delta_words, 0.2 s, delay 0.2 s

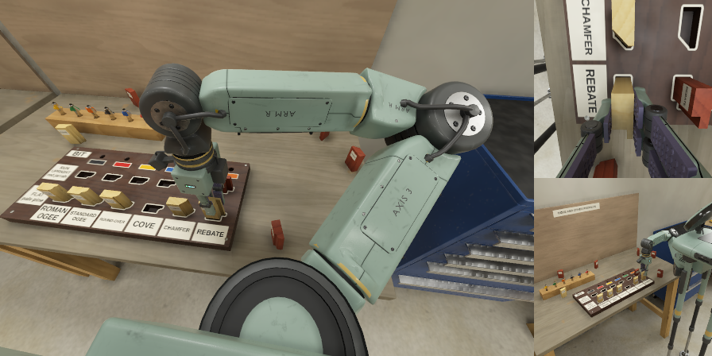R -123 382 231, -3 100 -1, 13 1 99, 18. Base. Head 9 52. Camera 470, 0 78 62, 100 0 0

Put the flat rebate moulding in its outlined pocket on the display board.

R down 9 close 18 B500500500
